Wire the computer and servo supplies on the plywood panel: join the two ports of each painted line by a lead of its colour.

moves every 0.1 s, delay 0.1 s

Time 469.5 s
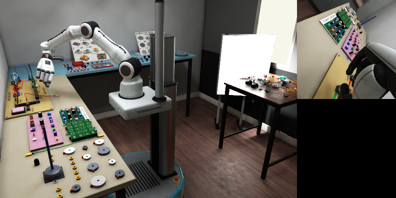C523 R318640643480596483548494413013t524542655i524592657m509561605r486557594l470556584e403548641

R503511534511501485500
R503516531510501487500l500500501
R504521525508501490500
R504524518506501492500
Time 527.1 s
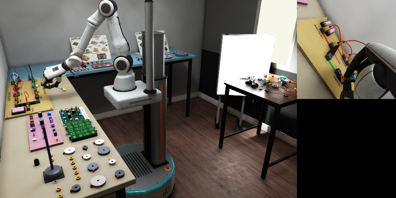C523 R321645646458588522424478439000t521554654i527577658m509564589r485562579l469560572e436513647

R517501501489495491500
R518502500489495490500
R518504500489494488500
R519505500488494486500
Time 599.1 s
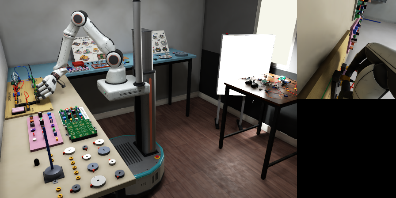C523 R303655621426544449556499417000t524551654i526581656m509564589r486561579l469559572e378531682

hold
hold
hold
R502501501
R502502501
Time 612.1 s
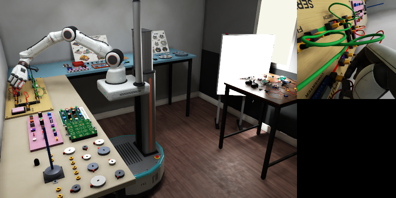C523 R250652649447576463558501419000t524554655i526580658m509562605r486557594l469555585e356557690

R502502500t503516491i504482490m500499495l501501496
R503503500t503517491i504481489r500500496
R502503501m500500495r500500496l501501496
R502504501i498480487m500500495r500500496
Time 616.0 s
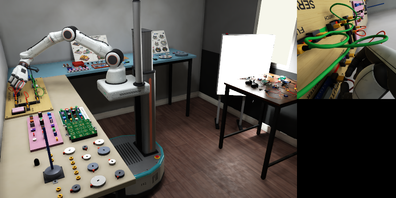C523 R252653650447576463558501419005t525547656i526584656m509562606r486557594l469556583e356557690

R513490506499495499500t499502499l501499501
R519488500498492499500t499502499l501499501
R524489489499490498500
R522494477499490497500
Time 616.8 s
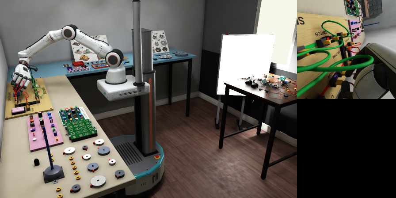C523 R264649638459577452572496431003t524549655i526584656m509562606r486557594l470555584e358554686

hold
hold
hold
hold
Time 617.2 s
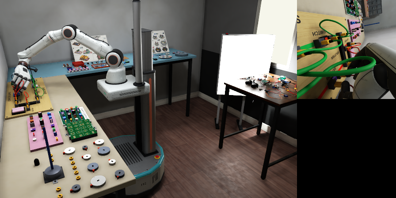C523 R264649637459577452572496431003t524549655i526584656m509562606r486557594l470555584e358554685

R497501496
R493504491
R491505491
R492504494501500500500
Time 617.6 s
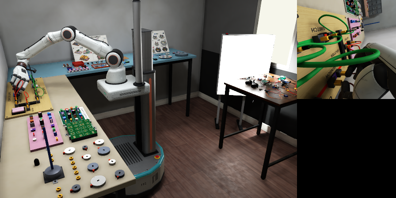C523 R261651634459578452573496431003t524549655i526584656m509562606r486557594l470555584e356558684

R495501497
R499500498500500500500
R501499500
hold
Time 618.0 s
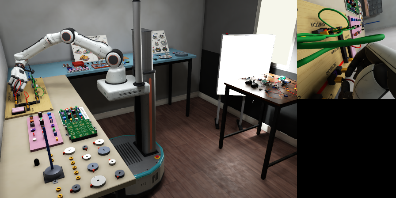C523 R260651633459578452573496431003t524549655i526584656m509562606r486557594l470555584e355560684

Rt500503500i500498500
R501500500t500505500i500495500
R500501500
Rt500504500i500495500
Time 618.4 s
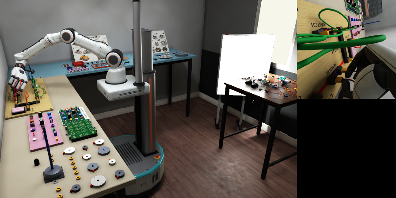C523 R260652633459578452573496431000t524553655i526581657m509562606r486557594l470555584e355560684

R501500500t500503500i501495500
Rt500503500i501495500
Rt500499500i500499500
R501501500t501506496i501493496m500500498r500500498l500500499
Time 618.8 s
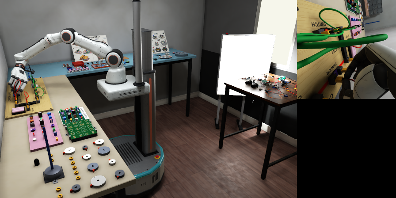C523 R260652634459578452573496431000t524555655i526578658m509562606r486557594l470555584e355560684

R501502500t502513493i502487492m500499495r500500496l501500496
R501502501t503518491i504482490r500500496l501501496
R501503501m500500495r500500496l501501496
R501503501m500500495r500500496l501501496
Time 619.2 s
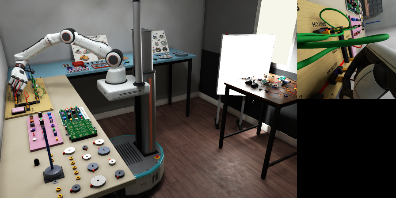C523 R260652634459578452573496431000t524556654i526576656m509562600r486557589l470556579e354560684

R500504501r500500496
Rm500500496r500501496l500501497
R501504501m500500496r500501496l500501497
hold
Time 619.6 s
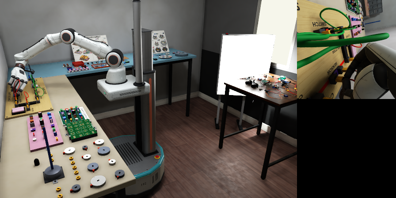C523 R260652634459578452572496431000t524556654i526576656m509562594r486558584l470558575e354560684

Rm500500496r499501496l500501497
hold
Rm500501497r499502498l500501498
hold
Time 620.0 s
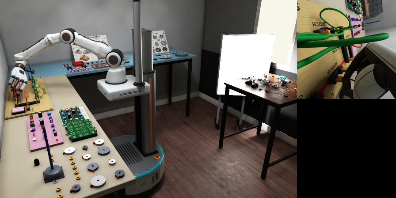C523 R260652634459578452572496431000t524556654i526576656m509562591r486559581l469559573e354560684

Rm500502498r500502499
R501503501
R501501500
R501500500i503485491
Rt502509495i502492495m500500503r500499502l501499504
Rt501498499i500502499m500498511r500498506l501498505
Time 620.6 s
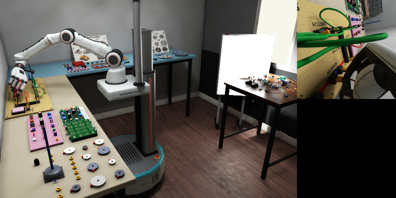C523 R260652634459578452572496431000t525556655i529577657m509564590r486560581l469559573e354560684

Rt499493500i497507500m499498515r500497511l501497510
Rt500492501i498508501m499498511l500498505
Rt500493501i498507501m500500506r500499506
Rt500497500r500500503l501500503
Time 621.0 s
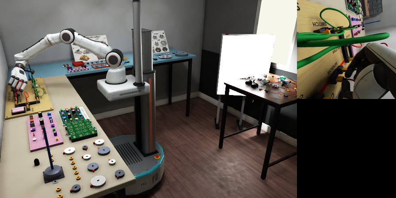C523 R260652634459578452572496431004t525548655i525585657m509561605r486557592l469556581e354560684

Rt500501500i499500500l501500502
Ri500499500l501500503
Rr500500501
R503496502m499500501
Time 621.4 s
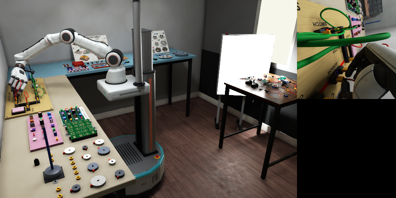C523 R260652634459578452573496431003t525549655i525585657m509562605r486557594l470555584e354560684

R509491506
R514483510
R518474513
R519467516
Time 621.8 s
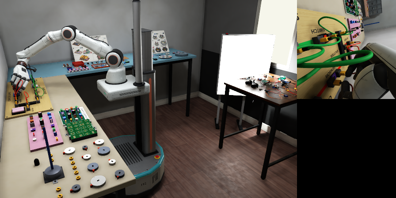C523 R266644639459578452572496431002t525550655i525585657m508561606r486557594l470555584e359552685

R521459518
R522456519500501500500t500495500i500504500
R523457518499507502500t499489500i499509499
R526459518499512503500i499509499
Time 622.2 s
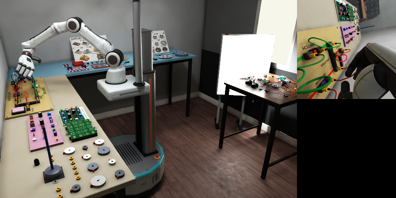C523 R273628646455576454569497428009t524545655i525589657m508562606r486557594l470555584e372537688

R530462523499514504500i499506500
R532468529499514505500
R533476534498514505500
R533481537498514504500
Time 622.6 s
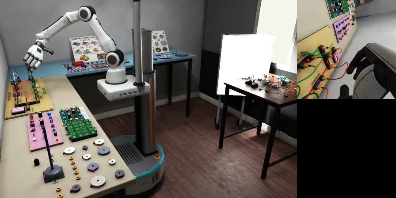C523 R286614659440571464551500414019t524538655i524595657m508562606r486557594l470555584e396521690

R530486534499514504500
R527489531499515504500
R522492524499515504500
R517495518499513504500
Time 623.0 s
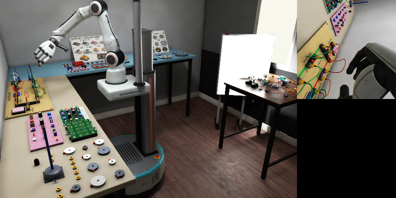C523 R296609674428566477530500405019t524538655i524595657m508562606r486557594l470555584e415514689

R509497509500507502500
hold
R499500500501500500500
hold
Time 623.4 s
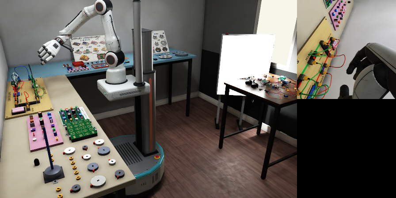C523 R298608677425564482524500403019t524538655i524595657m508562606r486557594l470555584e420513688

R500499499500500500500
hold
R501500500
R501500500
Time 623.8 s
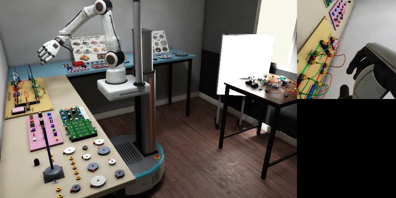C523 R298608677425564482524500403019t524538655i524595657m508562606r486557594l470555584e420513688

hold
hold
hold
hold
